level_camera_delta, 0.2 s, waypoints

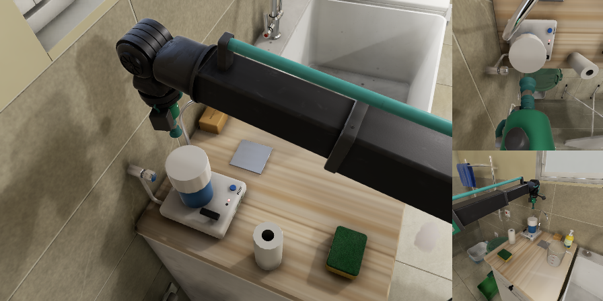R -148 501 421, 0 100 0, 98 0 -18, 40. Camera 770, -8 80 59, 99 10 0

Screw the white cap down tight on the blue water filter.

R500494500500499501500
